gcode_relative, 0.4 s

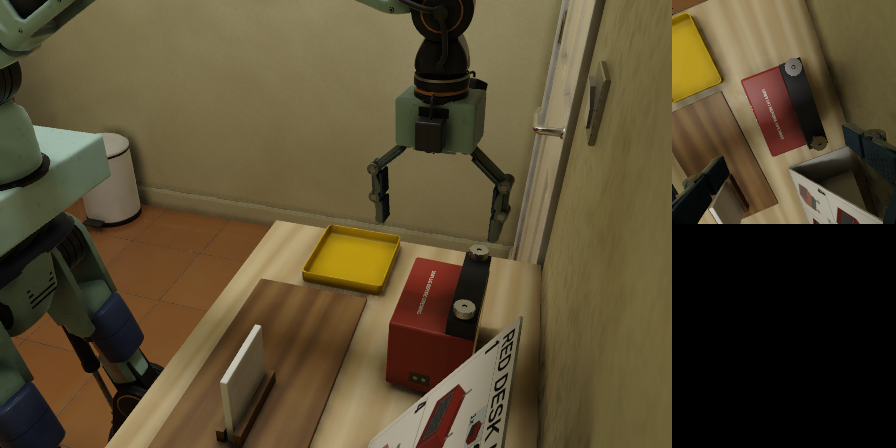R 684 56 244, 7 -1 -100, 99 -13 7, 138. Base. Camera 745 -616 660, -24 81 -53, 96 29 0

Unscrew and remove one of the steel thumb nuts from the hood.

G91 G1 X16.7 Y17.7 Z-11.9 A0.6 B3.8 C4.3 S138.0
